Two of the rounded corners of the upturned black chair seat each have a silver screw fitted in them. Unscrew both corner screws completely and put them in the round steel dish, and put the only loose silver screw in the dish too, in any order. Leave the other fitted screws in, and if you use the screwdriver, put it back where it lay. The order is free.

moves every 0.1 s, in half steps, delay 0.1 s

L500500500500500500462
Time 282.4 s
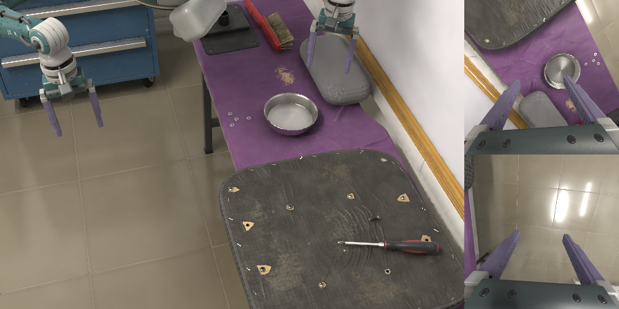C549 R415737471508599491404505473080e367683511 L558736524496599489403499525080e570668585

L507502475496496500500
L518506434487488499500
L528510401480482500500
L529510390478480499500
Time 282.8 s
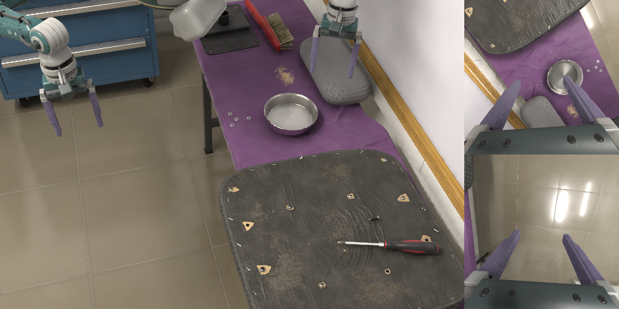C549 R415737471508599491404505473080e367683511 L560737517497599484402500521075e571670582

L531508389475480498500
L530508387475480498500
L532508386475480498500
L533508388478480499500
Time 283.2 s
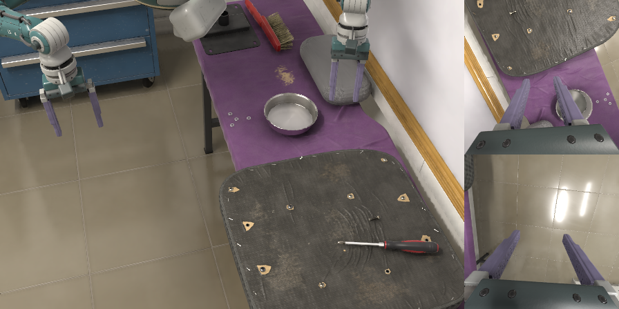C549 R415737471508599491404505473080e367683511 L565739496500595470400502508042e572681571

L533508388475480498500
L531508389475480498500
L531508389475480498500
L533508388477480497500
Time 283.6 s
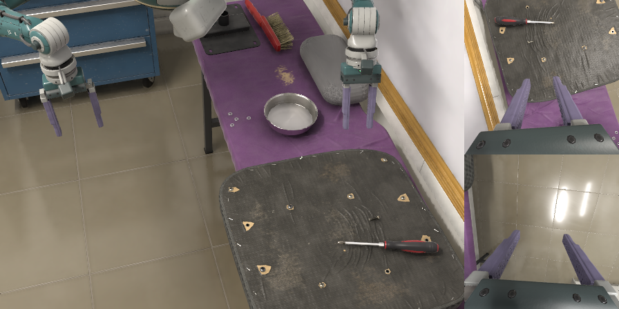C549 R415737471508599491404505473080e367683511 L570740478504591458400503496042e569690558

L535506387477480497500
L533506388475480498500
L533506393475480498500
L532506397477480497500
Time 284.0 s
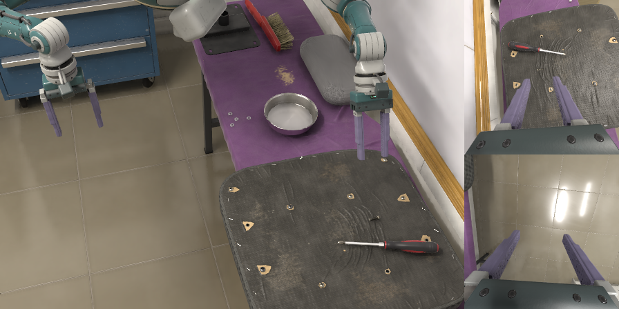C549 R415737471508599491404505473080e367683511 L577742454511583445402501481042e562694543

L528504417481484497500
L516502452
L508500483
hold
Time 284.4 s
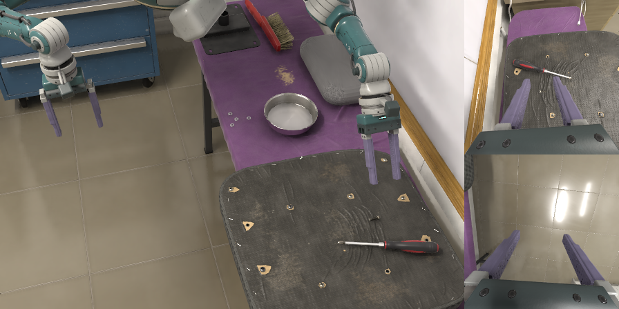C549 R415737471508599491404505473080e367683511 L581743441517577439404499473042e553693530

hold
hold
R500508500e500508500 L500508500e503506503
R500522500e500522500 L500520500e503520503
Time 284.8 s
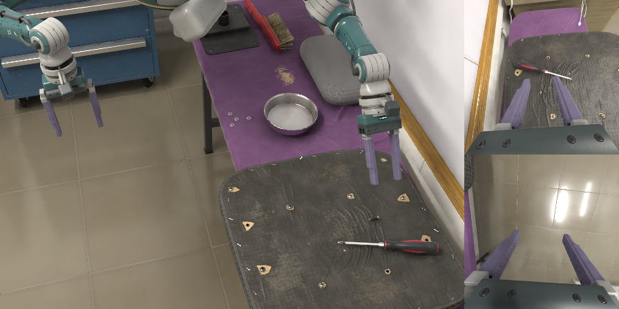C549 R415737471508599491404505473080e367683511 L581743440517577439404500473042e553693530

R500538500e500538500 L500538500e501538502
R500552500e500548500 L500552500e498550501
R500562500e501554502 L500564500e496556500
R500560500e501554502 L500560500e497554499
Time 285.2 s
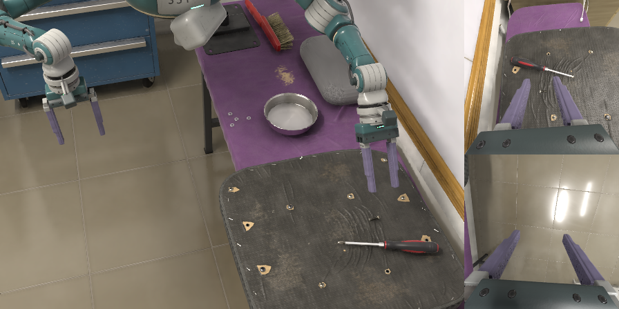C549 R415745471508599491404505473080e367689511 L581751441517577438404500473042e553699530

R500554500e501552502 L500554500e498552501
R500548500e500548500 L500548500e501548502
R500548500e500548500 L500548500e501550502
R500548500e500550500 L500548500e501550502
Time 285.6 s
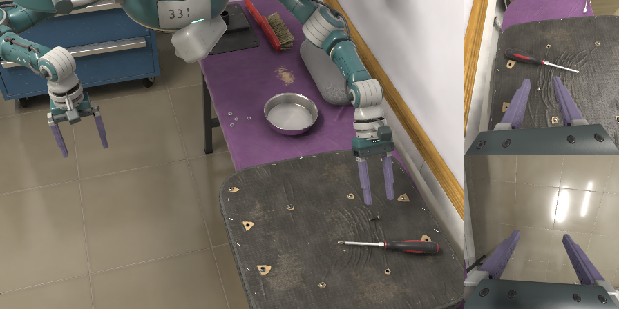C549 R415755471508599491404505473080e367700511 L581761441517577439404500473042e553709530

R500542500e500550500 L500542500e503548501
R500530500e500540500 L502530499e503538503
Le500520500
hold
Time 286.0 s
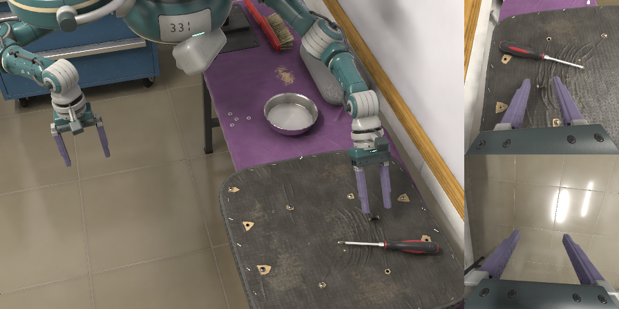C549 R415762471508599491404505473080e367709511 L581769441517577438404500473042e553718530

hold
hold
hold
L501522502499506498500
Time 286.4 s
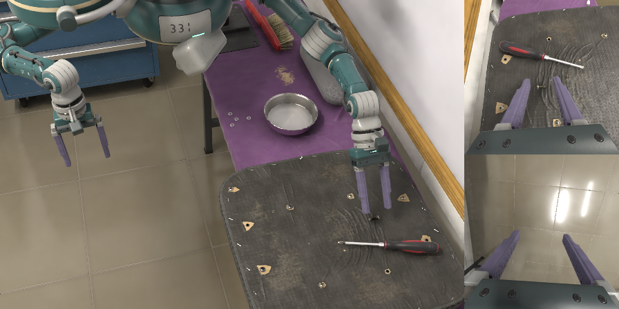C549 R415762471508599491404505473080e367709511 L581768440517577438404500473042e553719530

L501540502499510498500
L500544504499510498500
L498528501498506501500
L500518500
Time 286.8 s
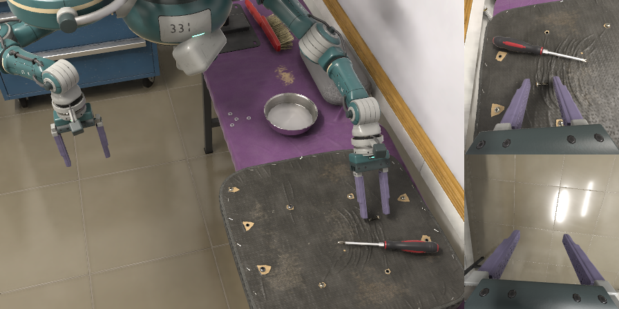C549 R415762471508599491404505473080e367709511 L581775441515576437402501478042e552721529

L502514499
L500514500
L500512500
hold
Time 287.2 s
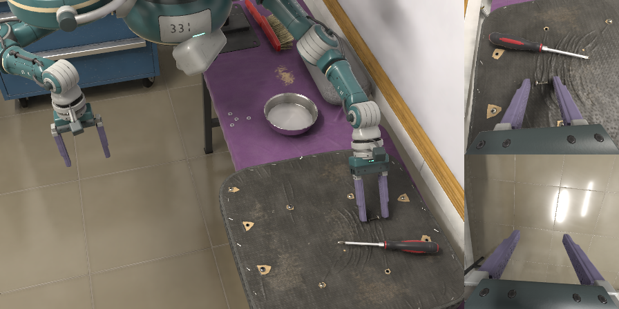C549 R415762471508599491404505473080e367709511 L581777441514576437402500479042e550721529

L500506500
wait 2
L500502500
L498500501502500499495
hold
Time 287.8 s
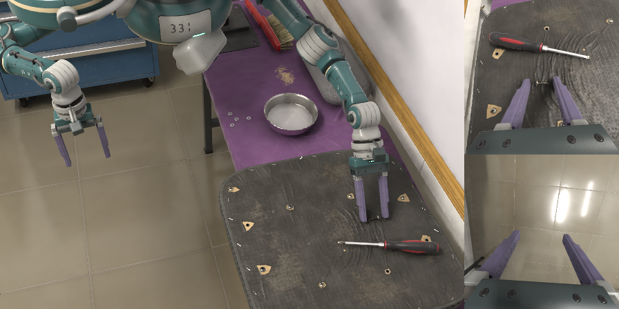C549 R415763471508599491404505473080e367709511 L581777441514576437402500478042e550721528

L498500501500500500500
hold
L502500499500500500495
hold
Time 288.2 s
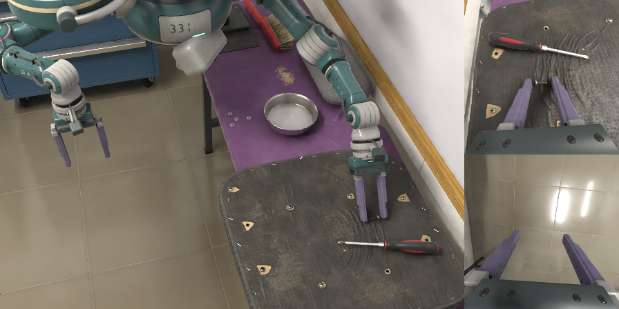C549 R415762471508599491404505473080e367709511 L581777441514576437402500478033e550721529

L500500500500500500495
hold
L501500502500500500495
hold
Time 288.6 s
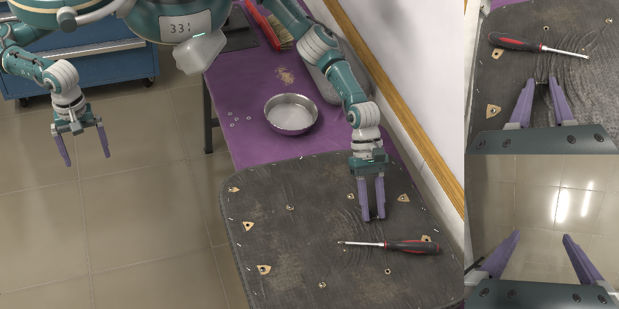C549 R415762471508599491404505473080e367709511 L581777441514576437402500479024e550721528

L500500500500500500495
hold
L500500500500500500495
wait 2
R500498500 L500496500
R500486500e500488500 L500486500e500484500
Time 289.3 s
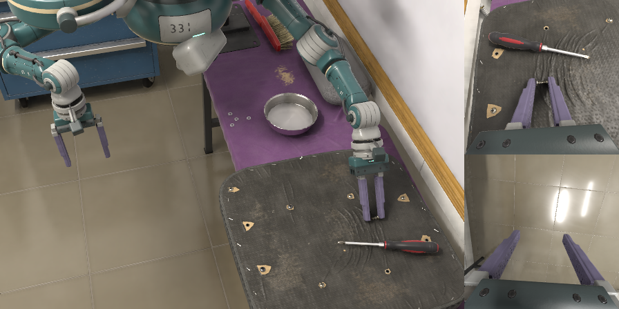C549 R415762471508599491404505473080e367709511 L581777441514576437402500479023e550721528

R500470500e500472500 L500470500e500468500
R500454500e500456500 L499452498e500454500
R500444500e500450500 L499444498e504452505
R500444500e499452498 L500446500e506452504
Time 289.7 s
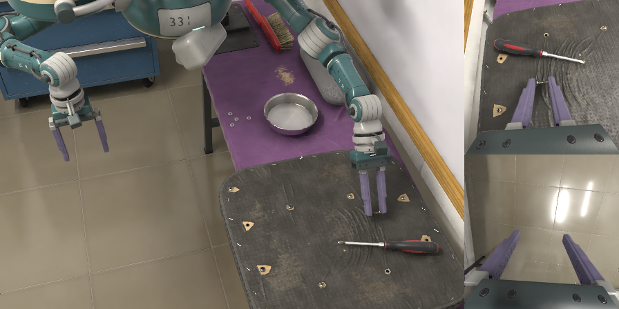C549 R415758471508599491404505473080e367705511 L581772441514576437402500479023e551716529

R500452500e500456500 L500452500e503456503
R500456500e502458499 L501456502e501458502
R500458500e500456500 L500456500e498456501
R500456500e500456500 L500458500e500456500
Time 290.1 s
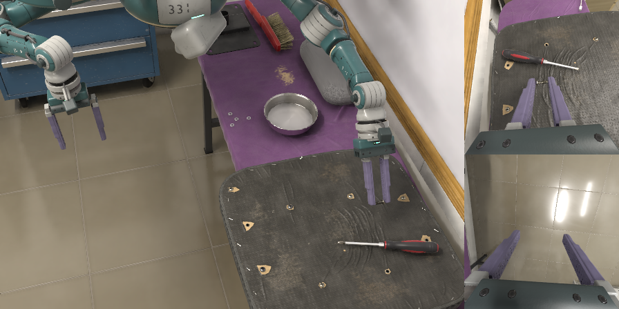C549 R415746471508599491404505473080e367696511 L581761441514576437402500479023e551708529

R500460500e500458500 L500460500e499458498
R500456500e500458500 L500458500e500458500
R500460500e500458500 L500460500e498458501
R500468500e500460500 L500468500e495460498
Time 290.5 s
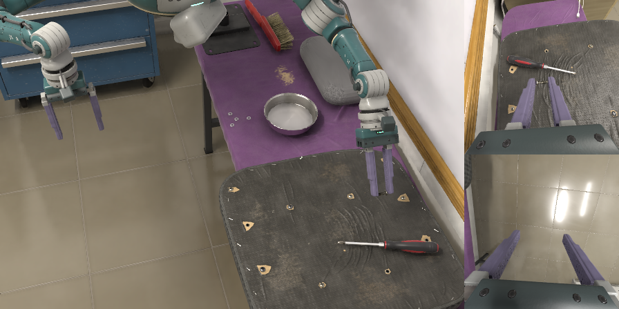C549 R415739471508599491404505473080e367687511 L581754441514576437402500479023e551699529

R500484500e501472502 L500482500e494472496
Le495486498
R500500500
L500500500500500500504
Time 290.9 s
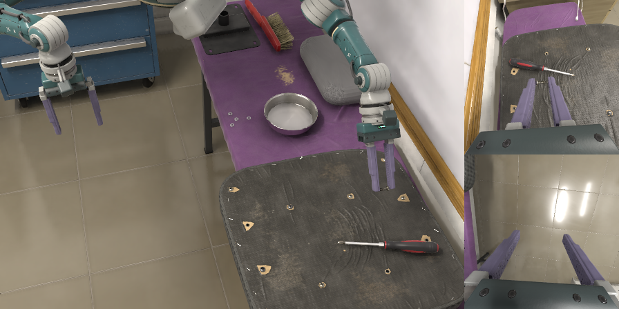C549 R415735471508599491404505473080e367682511 L581750441514576437402500479023e550694528

hold
hold
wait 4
Le496506500
hold
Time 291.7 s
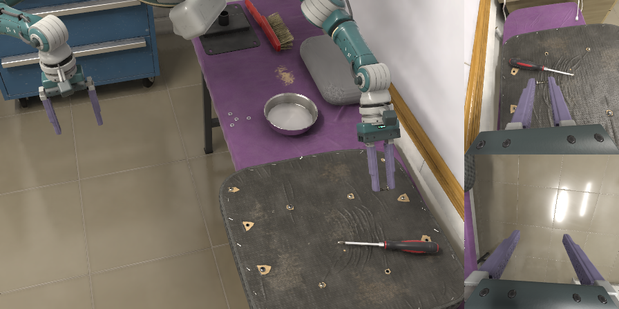C549 R415735471508599491404505473080e367682511 L581750441514576437402500479023e550694528

Le488514498
hold
Le485512495
hold
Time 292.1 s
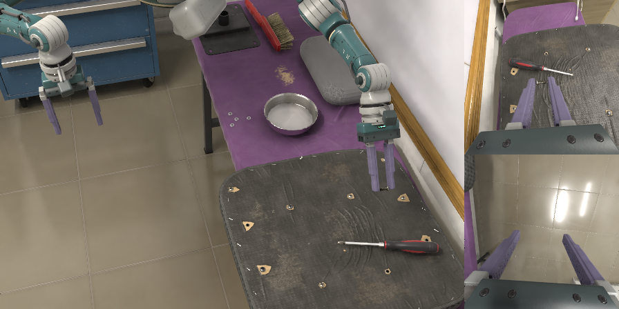C549 R415735471508599491404505473080e367682511 L581750441514576437402500479023e549696528

Le484510494
hold
L497502508e489522505
L490504528502500499500e498548531
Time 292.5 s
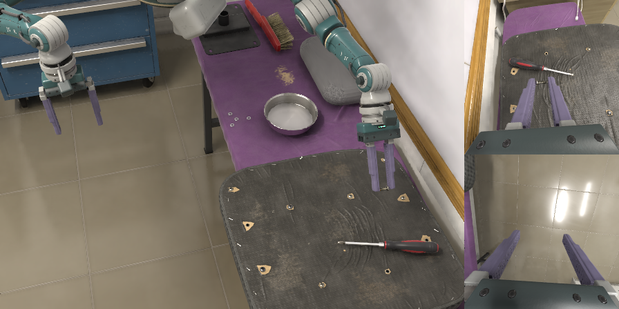C549 R415735471508599491404505473080e367682511 L581750441514576437402500479023e547697527

L482510549504502500500e504566555
L476512562507502501500
L468516574507504501500
L460518591508506503500
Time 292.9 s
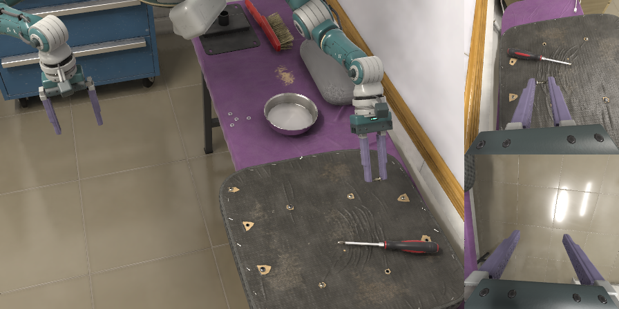C549 R415735471508599491404505473080e367682511 L578751450514578439402501479023e547707535

L454522606510506502500
L452522612510506504500
L450524612512506503500e499532600
L452524612512506503500e496522597
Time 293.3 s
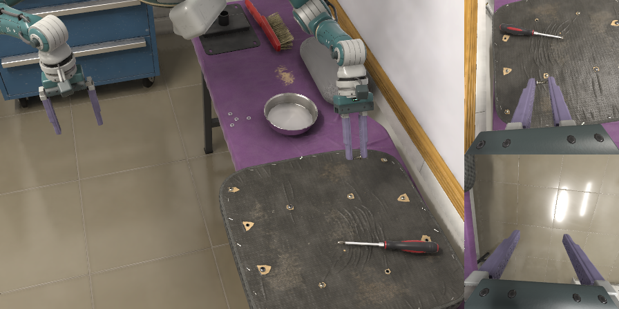C549 R415735471508599491404505473080e367682511 L570755470511581443402501482023e549717554

L452524612512506503500e492514599
L453524614510508504500e491506602
L452526612510508504500
L452530612510508504500
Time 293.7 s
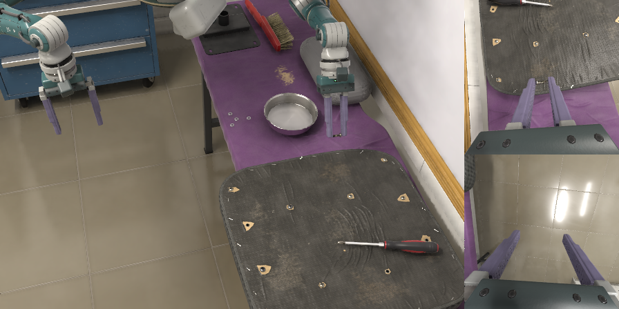C549 R415735471508599491404505473080e367682511 L562759491508585448401501486023e548720573

L452532612512510502500
L452534612512510502500
L454536611510510502500
L454536611510510502500
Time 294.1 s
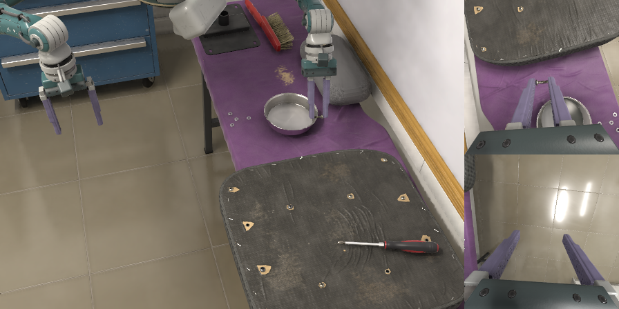C549 R415735471508599491404505473080e367682511 L554764510505588453400501491023e543718593

L458538605510510502500
L464542594510510502500
L472550573
L480558554503504501500
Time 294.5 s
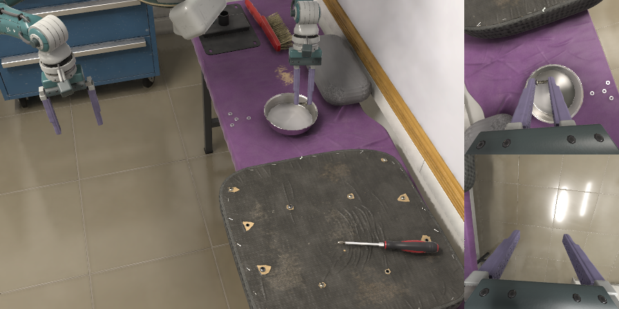C549 R415735471508599491404505473080e367682511 L547771530501591458400501498023e535711609

L486562534502502499500
L493562520
L496556510
L497544508
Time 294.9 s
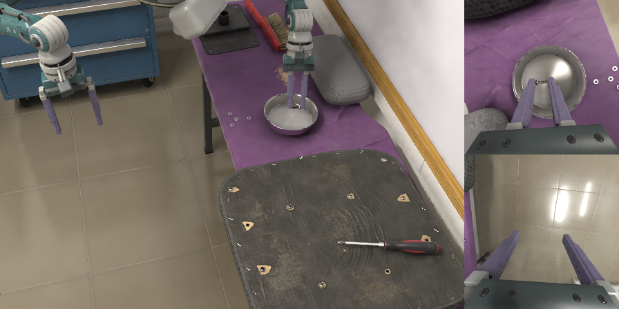C549 R415735471508599491404505473080e367682511 L544784538501591459400500500023e530710613

L499532503
L501524502
L500516500
L500508500
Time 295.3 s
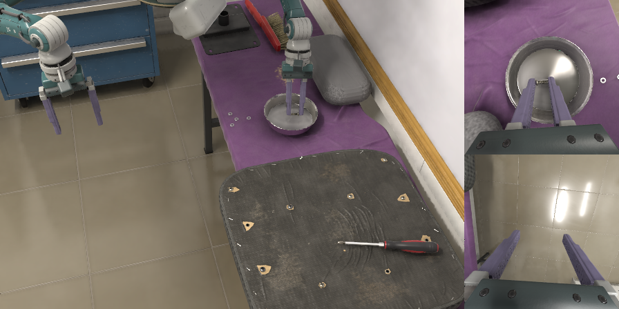C549 R415735471508599491404505473080e367682511 L543790539501591459400501500023e529712612

hold
hold
L500500500500500500517
hold
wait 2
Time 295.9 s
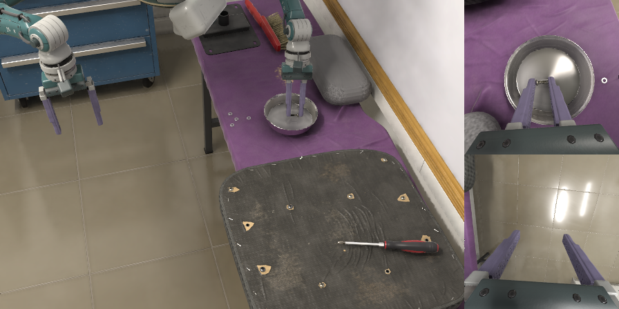C549 R415735471508599491404505473080e367682511 L543791539501591459400500500026e529712611

hold
hold
hold
hold
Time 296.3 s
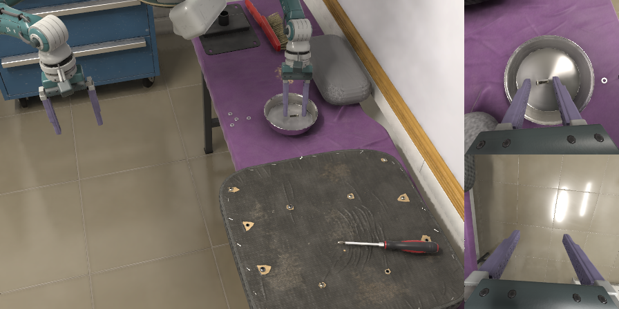C549 R415735471508599491404505473080e367682511 L543791539501591459400500500040e529712611

L501468497
L503438492
L505418485
L507422475498498501500
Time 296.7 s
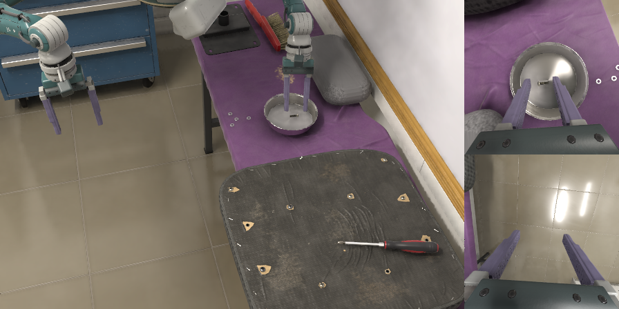C549 R415735471508599491404505473080e367682511 L544783538501591459400501500040e529711613

L510428457496496502500
L515434437494494501500
L517442417493492499500
L520448404491490499500
